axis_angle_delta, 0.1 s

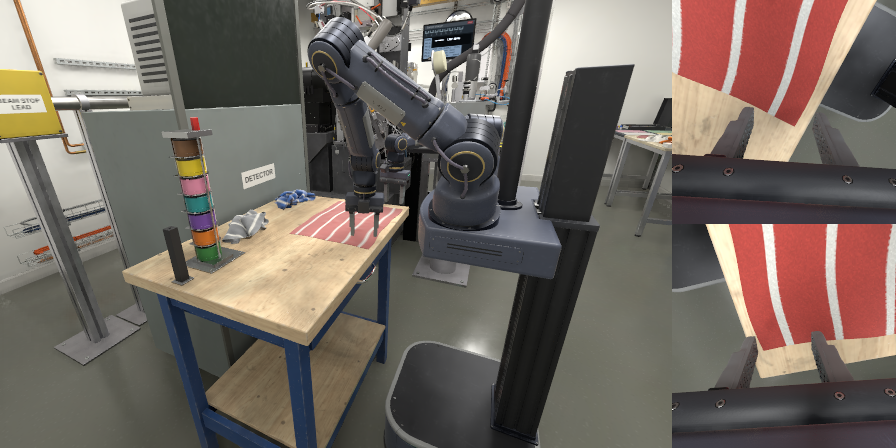R 349 -274 866, 0 0 -100, 99 -13 0, 54. L 340 83 868, 2 -2 -100, -95 -30 -2, 59. Base. Camera 20 907 1247, 42 -83 -37, -90 -44 -3

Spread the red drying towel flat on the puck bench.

right position: 0.1 -0.1 -0.9; rotation: 0.01 0.01 1.00 4.0; gripper: 5.1
left position: 0.5 0.0 -0.8; rotation: 0.03 0.06 -1.00 8.5; gripper: 4.9
